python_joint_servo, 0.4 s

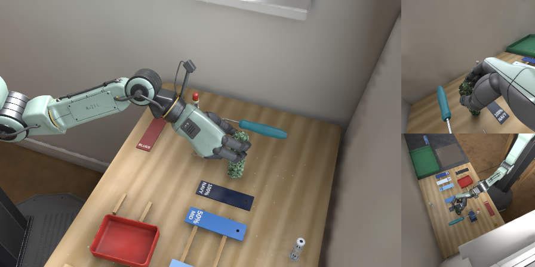R joints 1 9 102 -25 -58 90, 731 -68 156, 71 24 -66, 32 -95 0, 30, tips 20 30 149, 31 79 150, 8 80 150, -13 52 67. Torso joints 687. Base. Camera 611 -632 859, 3 64 -76, 100 -6 -1
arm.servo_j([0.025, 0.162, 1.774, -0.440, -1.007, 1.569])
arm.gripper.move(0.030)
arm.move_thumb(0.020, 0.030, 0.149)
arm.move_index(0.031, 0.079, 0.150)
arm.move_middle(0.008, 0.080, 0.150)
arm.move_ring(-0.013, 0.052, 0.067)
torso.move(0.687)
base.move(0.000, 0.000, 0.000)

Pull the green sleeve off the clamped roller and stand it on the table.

arm.servo_j([0.025, 0.160, 1.765, -0.442, -0.998, 1.574])
arm.gripper.move(0.015)
arm.move_thumb(0.021, 0.053, 0.142)
arm.move_index(0.029, 0.068, 0.147)
arm.move_middle(0.007, 0.070, 0.146)
arm.move_ring(-0.013, 0.052, 0.068)
torso.move(0.689)
